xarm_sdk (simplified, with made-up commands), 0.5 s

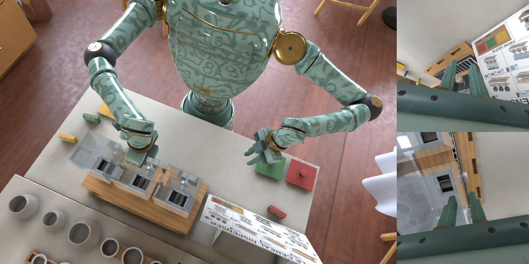R 555 -51 314, -1 -1 -100, -100 0 1, 24. L 395 265 259, 24 -34 -91, 82 57 0, 24. Base. Camera 790 166 1153, -42 -10 -90, -38 92 7
right.set_servo_cartesian([555.0, -51.0, 314.4, 179.6, -0.4, -90.0])
right.set_gripper_position(183)
left.set_servo_cartesian([394.8, 264.7, 258.6, 179.8, 24.5, 124.8])
left.set_gripper_position(183)
base.move(0.0, 0.0, 0.0)

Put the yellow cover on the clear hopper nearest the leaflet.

right.set_servo_cartesian([554.4, -51.1, 377.1, 179.9, -0.1, -90.2])
left.set_servo_cartesian([394.7, 264.6, 258.5, 179.8, 24.5, 124.9])
base.move(0.1, 0.0, 0.0)
